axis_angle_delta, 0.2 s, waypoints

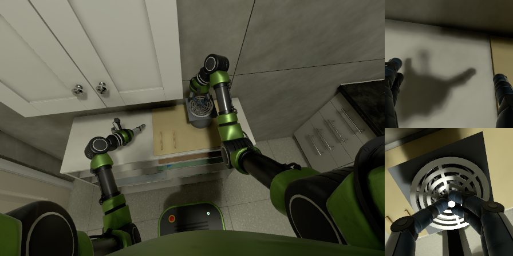R 624 -118 962, -2 -8 -100, -21 -98 8, 1, tips 0 -9 144, 12 8 146, -12 10 146. L 565 264 880, 74 6 -67, 8 -100 0, 126, tips 0 75 145, 12 -74 147, -12 -74 147. Camera 101 -8 1605, 51 -7 -86, -13 -99 0

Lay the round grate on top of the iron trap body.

right position: 0.0 0.0 -1.4; rotation: 0.43 -0.90 0.00 1.8; gripper: 0.0; thumb: 0.0 0.9 -0.4; index: 0.0 -0.7 -0.3; middle: 0.0 -0.9 -0.4
left position: 0.0 0.0 0.0; rotation: 0.14 -0.01 -0.99 0.4
